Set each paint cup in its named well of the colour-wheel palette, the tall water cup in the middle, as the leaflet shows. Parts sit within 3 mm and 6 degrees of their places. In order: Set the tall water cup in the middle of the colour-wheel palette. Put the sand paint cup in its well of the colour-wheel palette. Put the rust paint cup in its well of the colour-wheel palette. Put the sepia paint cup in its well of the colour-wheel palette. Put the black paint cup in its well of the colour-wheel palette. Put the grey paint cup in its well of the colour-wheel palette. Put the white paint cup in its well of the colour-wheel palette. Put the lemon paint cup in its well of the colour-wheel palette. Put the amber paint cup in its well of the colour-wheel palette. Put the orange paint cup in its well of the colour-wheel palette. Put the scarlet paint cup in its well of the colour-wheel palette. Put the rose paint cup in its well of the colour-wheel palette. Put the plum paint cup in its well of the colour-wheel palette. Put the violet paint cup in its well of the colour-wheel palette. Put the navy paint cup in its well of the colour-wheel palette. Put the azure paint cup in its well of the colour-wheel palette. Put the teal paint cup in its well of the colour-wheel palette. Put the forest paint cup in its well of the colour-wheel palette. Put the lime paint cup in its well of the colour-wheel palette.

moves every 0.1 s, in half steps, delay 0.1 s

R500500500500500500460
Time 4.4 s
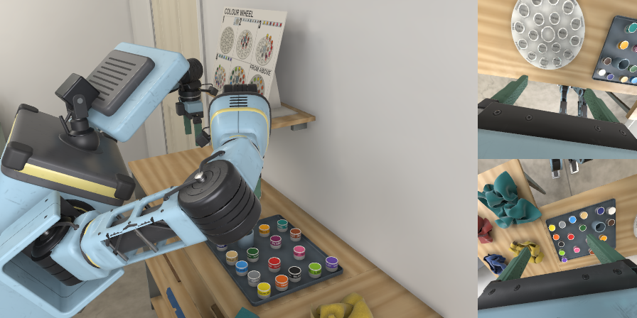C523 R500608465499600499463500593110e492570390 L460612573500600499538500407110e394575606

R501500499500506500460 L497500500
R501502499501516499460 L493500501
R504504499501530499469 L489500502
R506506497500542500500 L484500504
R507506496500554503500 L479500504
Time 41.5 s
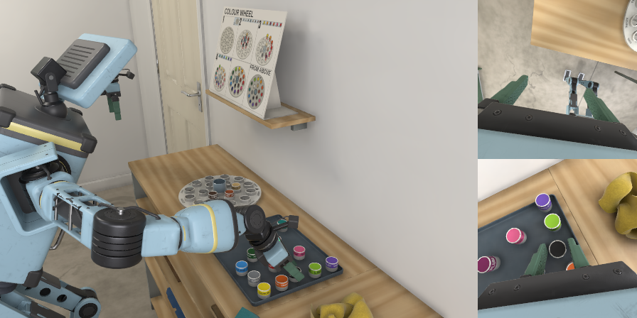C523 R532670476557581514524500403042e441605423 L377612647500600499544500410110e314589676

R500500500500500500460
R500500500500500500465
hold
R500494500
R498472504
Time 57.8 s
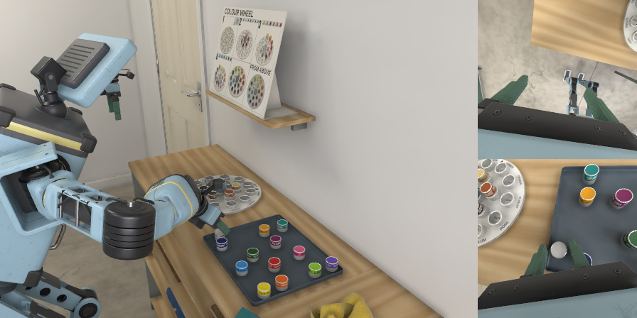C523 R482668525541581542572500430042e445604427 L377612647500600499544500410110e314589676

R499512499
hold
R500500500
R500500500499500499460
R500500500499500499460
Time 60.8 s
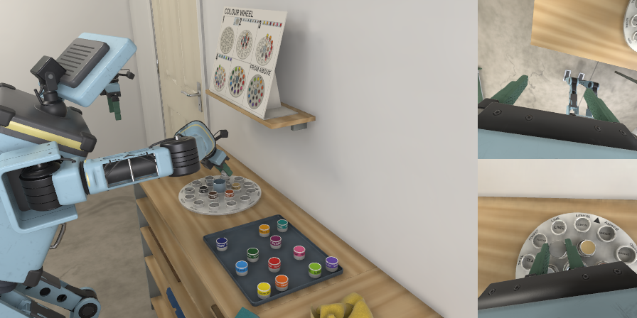C523 R483662612542581541569500428031e459602513 L377612647500600499544500410110e314589676

hold
R500500500
R500502500
R500512500e498496507
R501524501500502500500e498508507
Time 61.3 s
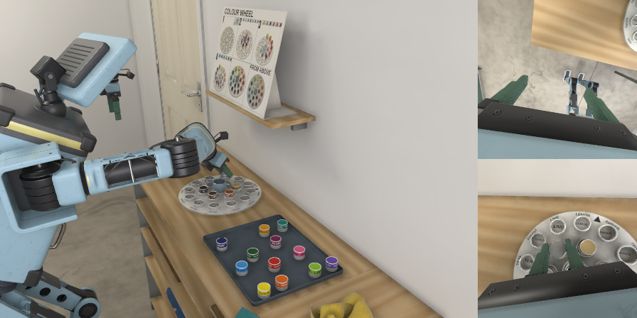C523 R483663612542581541570500428031e459603513 L377612647500600499544500410110e314589676

R500528503e498516507
R499528501
R500516500
hold
hold
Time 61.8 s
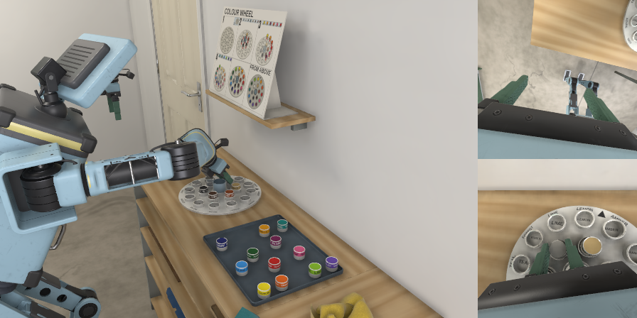C523 R483669612543581541569500428031e459606514 L377612647500600499544500410110e315589676

R500500500500500500511
hold
hold
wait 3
R501486499
R500460497500502500500
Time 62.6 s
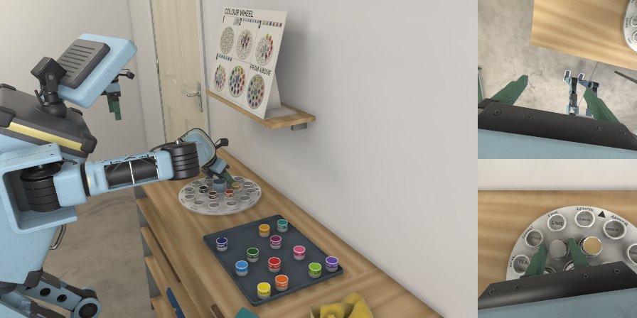C523 R483669612543581541569500428042e459606514 L377612647500600499544500410110e315589676

R503442480500504500500
R509442448500508500500
R515456420500510500500
R518476403499510501500e519474416
R519492397499512501500e515480411
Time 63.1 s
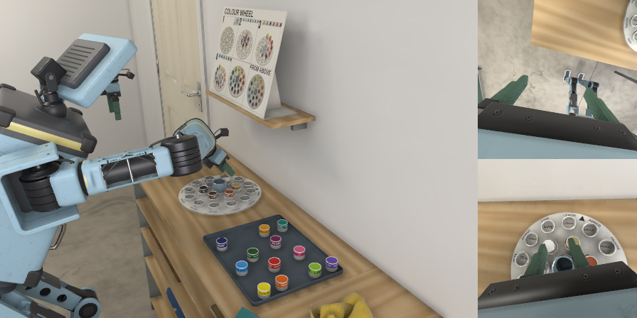C523 R485656601545581538565500424042e462598504 L377612647500600499544499410110e315589676

R519500397500512500500e511490413
R519504397500512500500e507498408
R520504396499512501500e501498408
R520504396499510501500e496498408
R519500397500510500500e490498408
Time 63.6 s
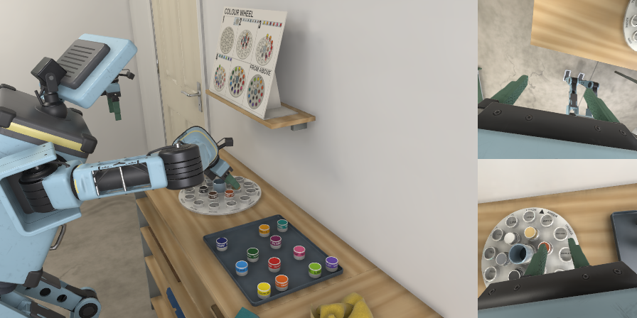C523 R491656573549581533556500417042e464595478 L377612647500600499544500410110e315589676

R519504397500512500500e486504409
R519504397500512500500e480506412
R519504397499512501500e476508410
R519502397499512501500e470508413
R519504397500512500500e464510415
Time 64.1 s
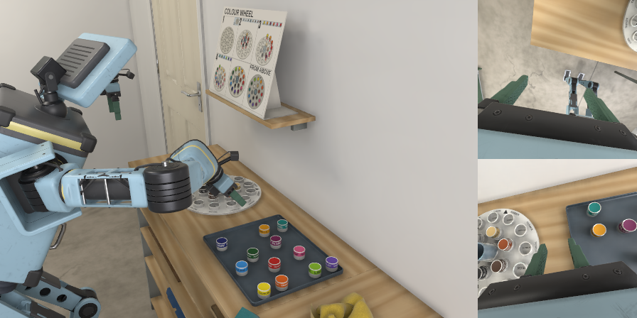C523 R496656544552581528547500412042e459596453 L377612647500600499544499410110e314589676

R520502396500510500500e460510417
R519502397500510500500e456512421
R519502397500512500500e453514426
R520504396499512501500e448516431
R519502397499512501500e448518439
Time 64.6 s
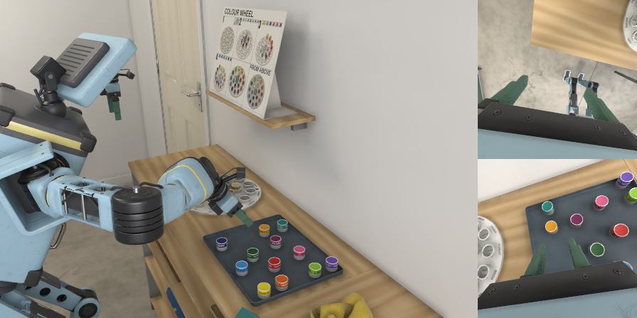C523 R501657516555581522537500407042e447600431 L377612647500600499544500410110e314589676

R517502399500512500500e445518442
R519502397500512500500e442518447
R520502396500512500500e445516453
R519504397500512500500
R519508397499510499500
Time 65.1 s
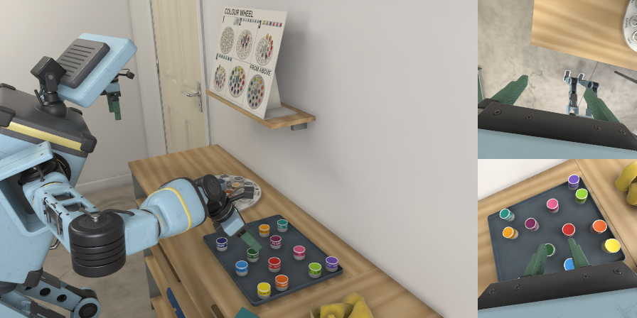C523 R507657487556581516527501404042e432605415 L377612647500600499544500410110e314589676

R519512397500510500500
R515518411500510500500
R510530438500508500500
R505526465500506500500
R503512486
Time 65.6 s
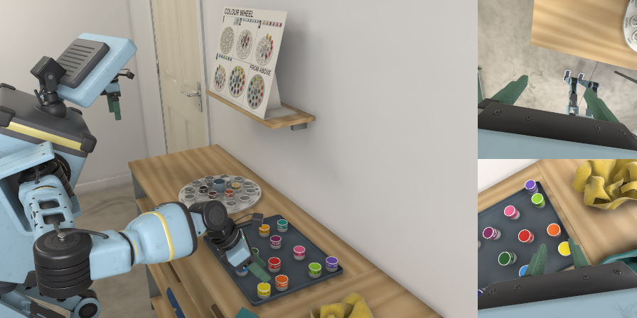C523 R511662463558581511518501402042e420608408 L377612647500600499544500410110e314589676

hold
R500500500
hold
R500508500
R501522499
R503530500
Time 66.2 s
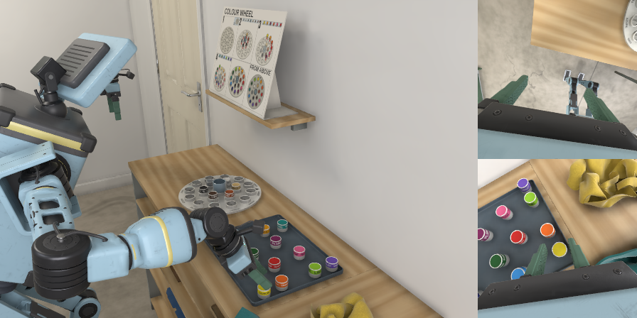C523 R512664461558581510517501401042e419608407 L377612647500600499544500410110e314589676

R501528501
R499518501
hold
R500502500
R500500500500500500460
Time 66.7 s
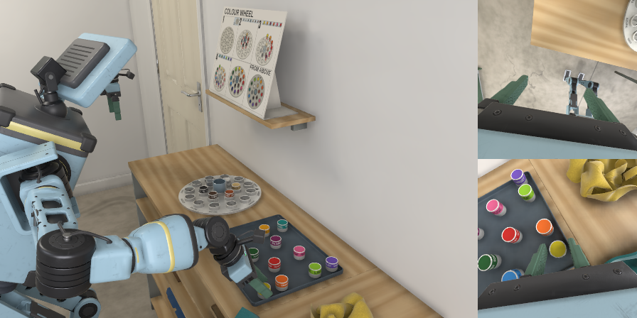C523 R512670461558581510517501401042e421608408 L377612647500600499544500410110e314589676

R500500500499500501460
R500500500500500500463
R500500500
R500496500
R500474506
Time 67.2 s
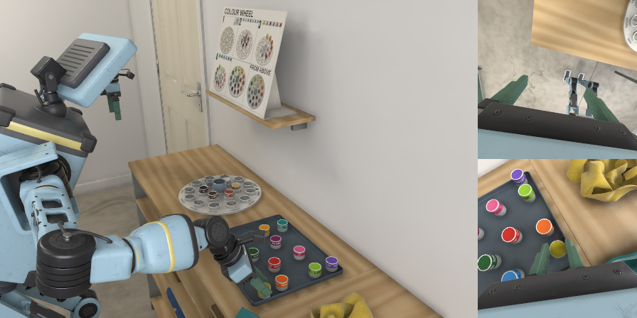C523 R512670461558581510517500401031e421608408 L377612647500600499544500410110e314589676

R499450517500498500500
R497448549
R496458583500496500500
R496476600
R495488606500496500500e564480544 Le501500499
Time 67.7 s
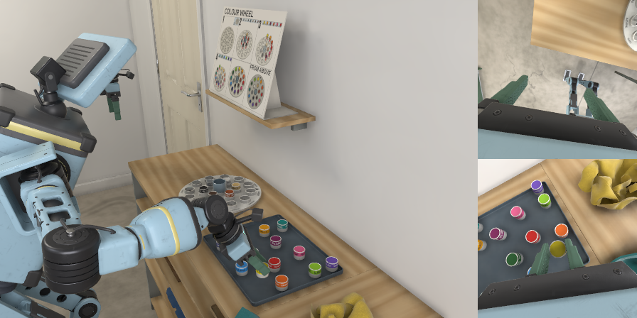C523 R511659471558581511519500402031e425607410 L377612647500600500544500410110e314589676

R497496607500494500500e566476553
R497496605500494500500e565476557
R494502607500494500500
R495500609
R494500607500496500500
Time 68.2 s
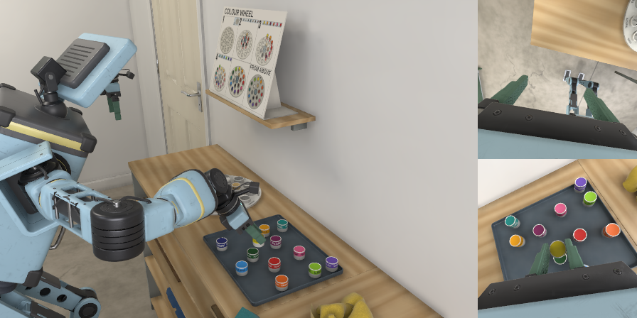C523 R510658501557581514523500403031e443601425 L377612647500600500544500410110e314589676

R495498606500494500500e556484579
R495500606500494500500e550482585
R495498609e545486589
R494500607500496500500e540490592
R495498606500494500500
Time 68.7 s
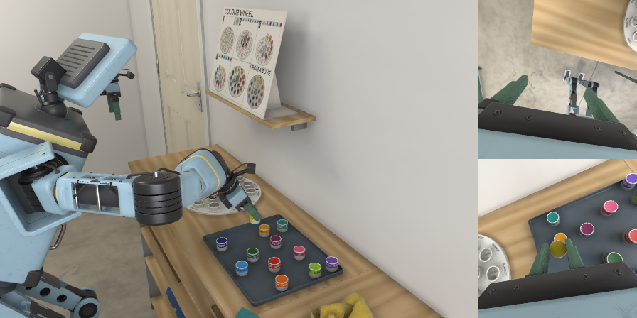C523 R508658531556581516527500404030e458597448 L377612647500600500544500410110e314589676

R495498606501494499500
R494500607501494499500
R495500606500496500500e514498599
R495498606500496500500e507494601
R494498607501494499500
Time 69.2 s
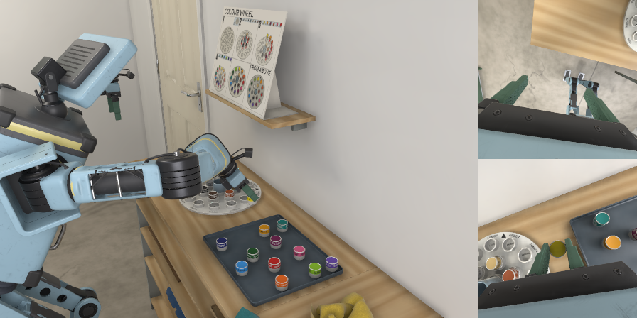C523 R507658560555581518532500405031e464597475 L377612647500600500544500410110e315589676

R494500607501494499500
R495500606500496500500
R494500605500496500500
R494504605501494499500
R496510600
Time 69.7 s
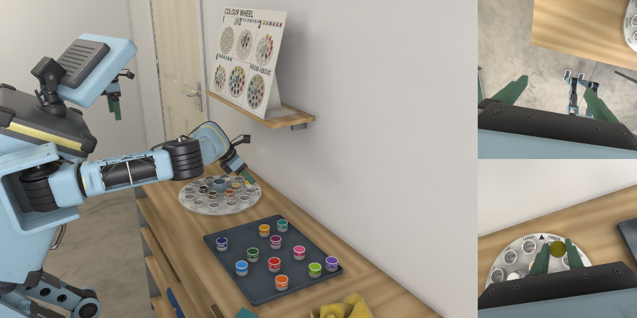C523 R505658590554581521536500407031e462599503 L377612647500600500544500410110e315589676

R498518579500496500500
R498526554
R501518524
hold
hold
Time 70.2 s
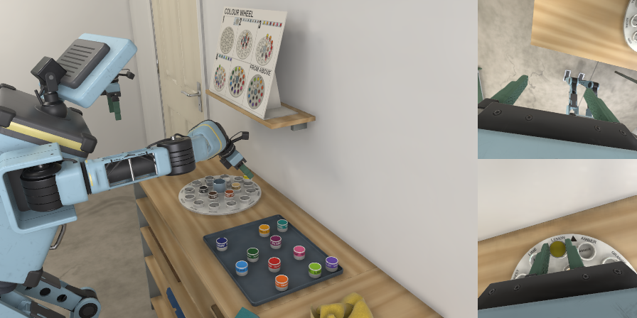C523 R504663609554581522539500408031e455606522 L377612647500600499544500410110e314589676

hold
hold
hold
R501512501
R501524501
R500530500
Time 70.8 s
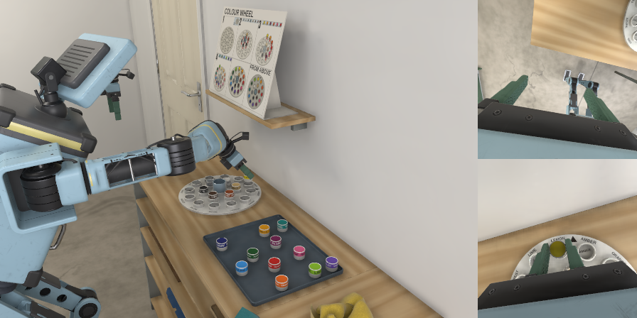C523 R504664609554581523539500408031e455606522 L377612647500600499544500410110e314589676

R500528500
R500516500
R499504501
hold
hold
R500502500500500500511
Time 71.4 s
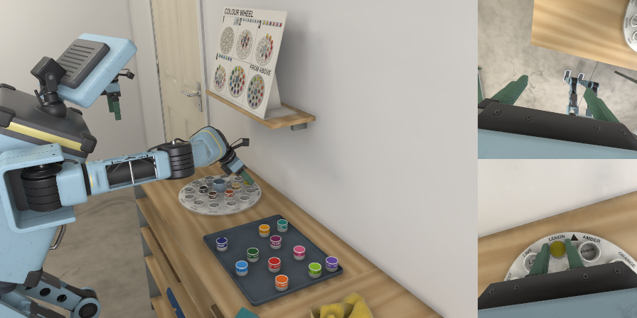C523 R504669609554581523538500408031e454609523 L377612647500600499544500410110e314589676

hold
hold
hold
R500486500
R500460500e501470499
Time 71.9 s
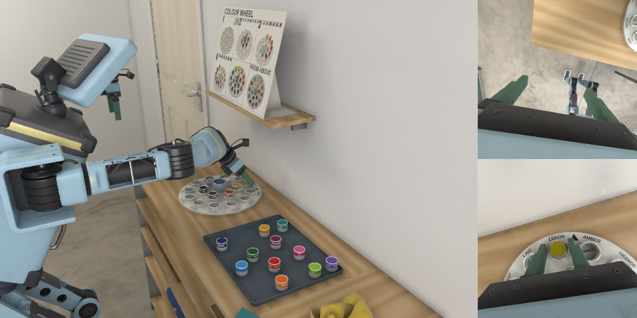C523 R504669609554581523538500408042e454609523 L377612647500600499544500410110e314589676

R502444482
R504446449
R512462420
R516478406
R514494399
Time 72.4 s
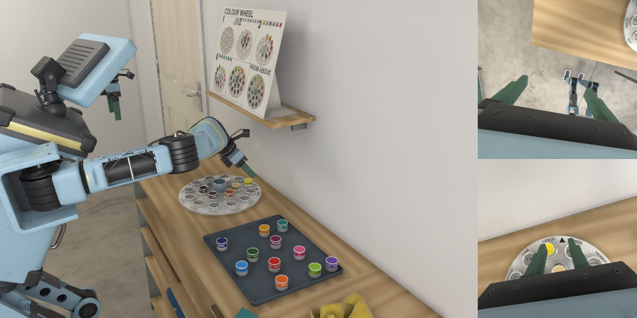C523 R506657599554581523538500408042e459600511 L377612647500600499544499410110e314589676

R512500398
R513502397
R514504399500502500500e507490408
R516504397
R513504397
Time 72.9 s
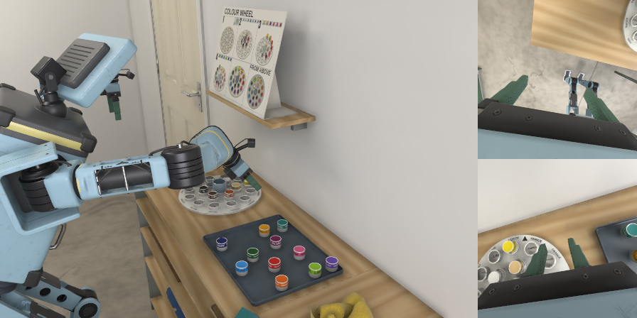C523 R510657571555581523538500407042e464597483 L377612647500600499544500410110e314589676

R513504400
R513506400e484502410
R513508400e479500413
R513512400499502501500e476508419
R512520414e475510430
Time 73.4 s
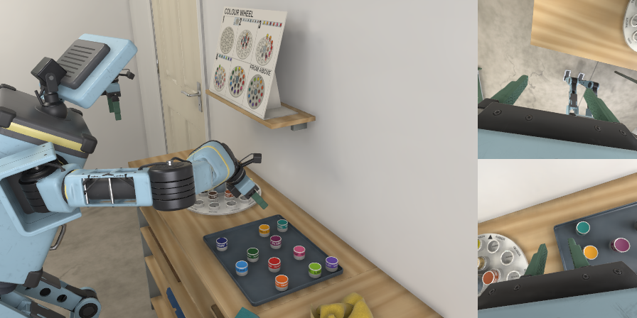C523 R513658543555581522538500407042e461598457 L377612647500600499544500410110e315589676

R507532441
R505528465
hold
R500502497
hold
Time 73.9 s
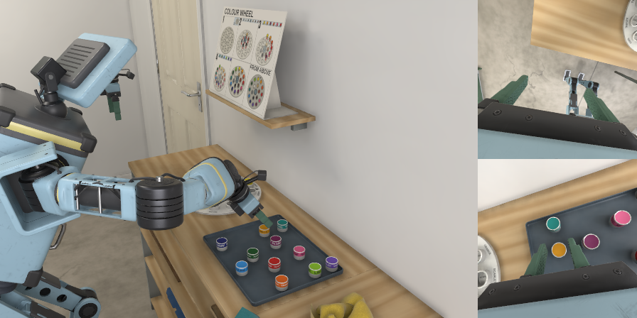C523 R515664528554581522537500407042e457601446 L377612647500600499544500410110e314589676

R500500500
R501508501
R501524501
R500532500
R500528500
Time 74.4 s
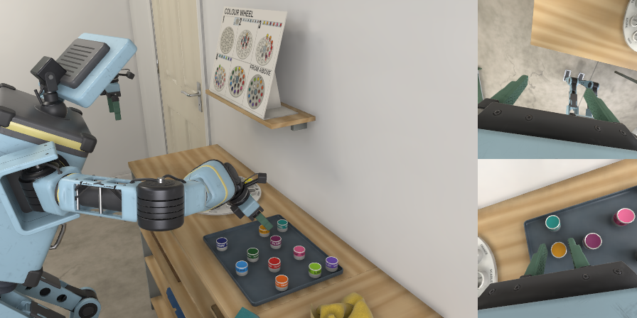C523 R515667528554581521537500407042e457602447 L377612647500600499544500410110e314589676

R500518500
hold
hold
R500500500500500500460
R500500500500500500460
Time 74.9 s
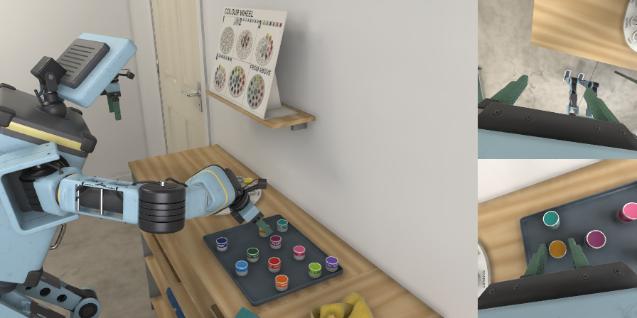C523 R515670528554581521537500407041e457604447 L377612647500600499544500410110e314589676

R500500500500500500465
hold
R500494500
R500472506
R497450517e503474509
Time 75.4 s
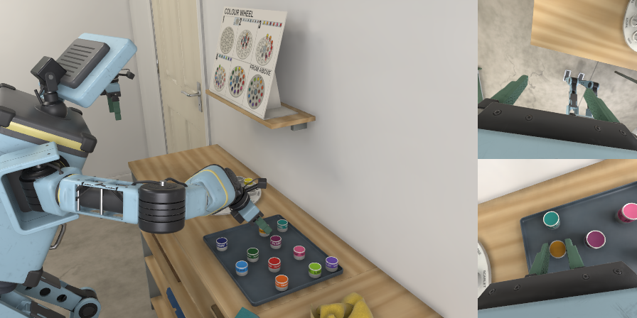C523 R515669528554581521537500407031e457603447 L377612647500600499544500410110e314589676

R493446551500498500500
R489456585500496500500
R487474603
R487488609500498500500e524490593
R485496610500496500500e518490595
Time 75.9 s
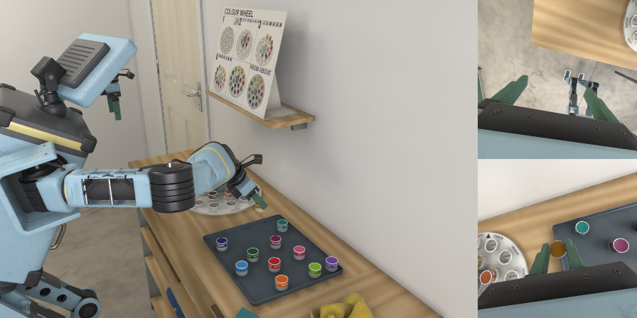C523 R513658548554581522539500408031e462598459 L377612647500600500544500410110e314589676

R485496610e513498598
R485500610501496499500e507504598
R487500609e500502599
R484506608500496500500
R486510604
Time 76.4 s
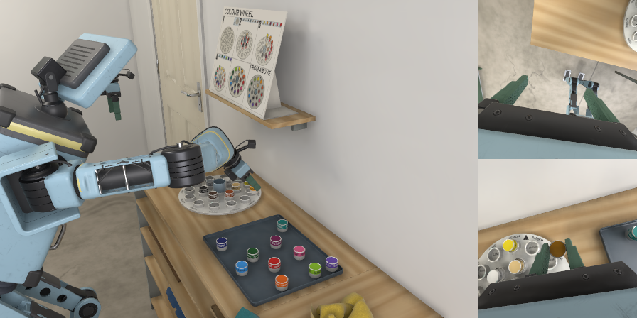C523 R509658578553581524542500409031e464598487 L377612647500600500544500410110e315589676

R489520582
R494526555501498499500
R498518524
hold
hold
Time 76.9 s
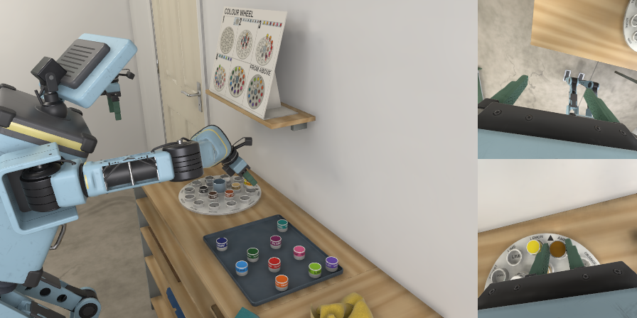C523 R506663594553581525543500410031e461603506 L377612647500600500544500410110e315589676

R500500500
R500502500
R500512500
R501522499
R501528499
R500528500
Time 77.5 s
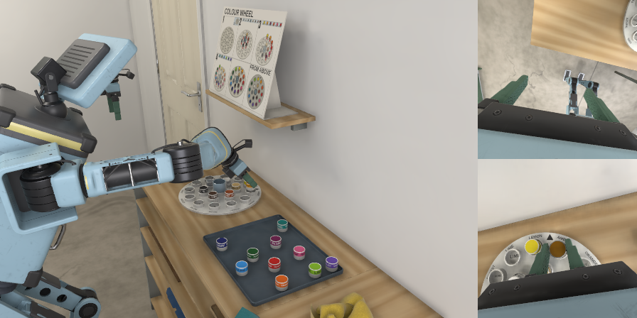C523 R506665594553581526543500410031e461604506 L377612647500600499544500410110e314589676

R500518500
hold
hold
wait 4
R501502499500500500511
hold
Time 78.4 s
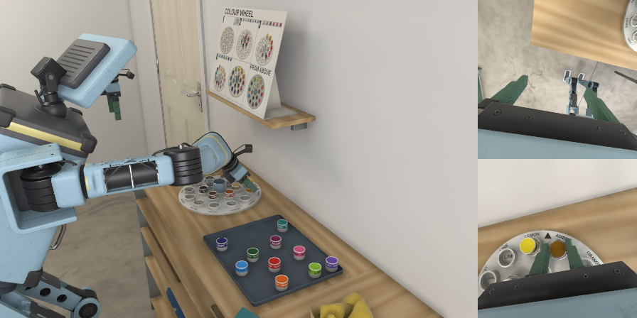C523 R506669594553581526543500410031e461606506 L377612647500600499544500410110e314589676

hold
hold
R500486500
R500460500
R503442483500502500500
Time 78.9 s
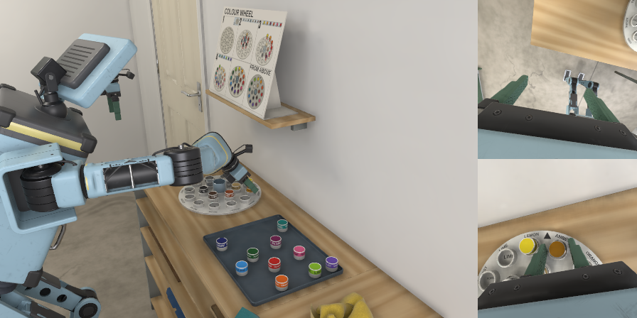C523 R507668594553581525543500410042e462606506 L377612647500600499544500410110e314589676

R506446448500504500500e511462451
R511460421500504500500e514464427
R513478406500504500500e511474410
R513494400500504500500
R513502397499504501500
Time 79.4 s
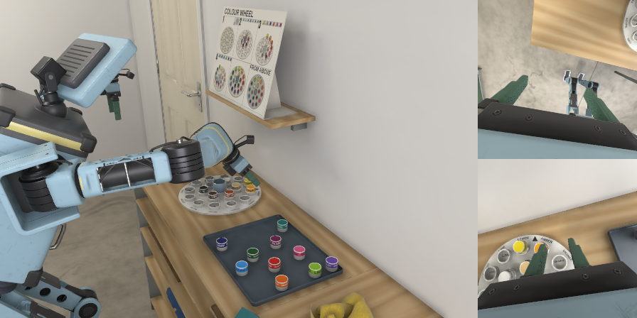C523 R509656579554581524541500409042e464597490 L377612647500600499544500410110e314589676

R513500397499506501500
R513502397500506500500
R514504399500504500500e486498409
R514504399500504500500e480496412
R512502398500506500500
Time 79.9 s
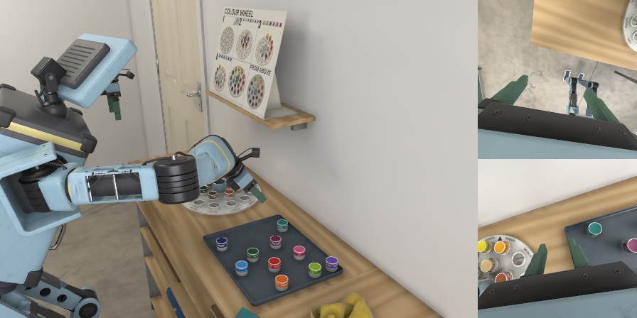C523 R513657550555581522537500407042e463597464 L377612647500600499544499410110e314589676

R512502398499506501500
R514502399499504501500
R514502399500504500500
R512504398500504500500e463506428
R513504397500506500500e458506432
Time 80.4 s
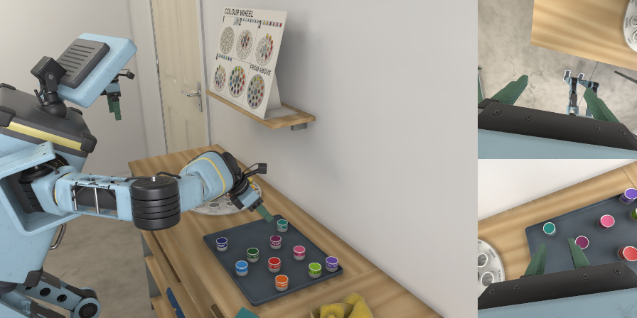C523 R516657522556581519532500405042e454599441 L377612647500600499544500410110e314589676

R513502397500506500500e455510435
R513502397e454512439
R513502400500504500500
R513504400500506500500
R512506398499506501500
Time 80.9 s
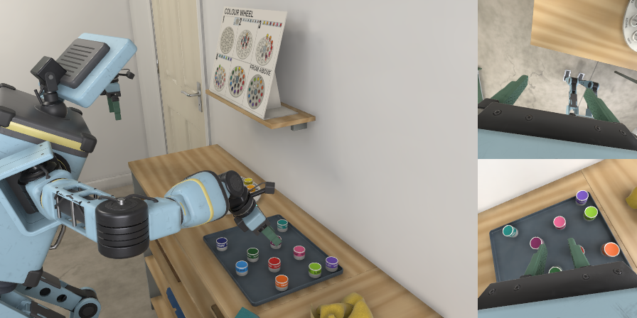C523 R520657494557581517528500404042e441602424 L377612647500600499544500410110e314589676

R512512398499504501500
R511520413500504500500
R509526437
R507524463500502500500
R503512486
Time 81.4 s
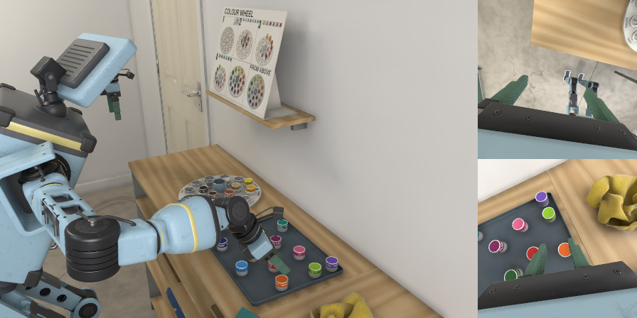C523 R523662469557581515525500403042e431606414 L377612647500600499544500410110e314589676

hold
hold
hold
R500516500
R500530500
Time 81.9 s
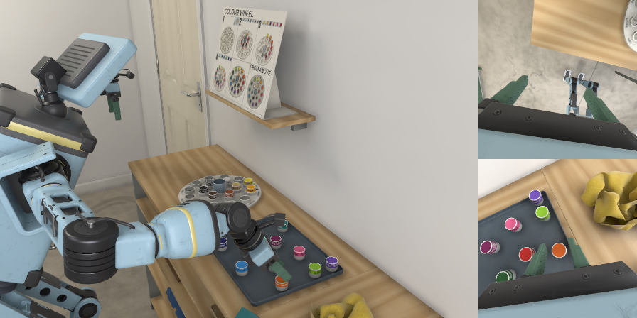C523 R524663468557581514524500403042e430606414 L377612647500600499544500410110e314589676

R500532500
R500524500
hold
R500504500
hold
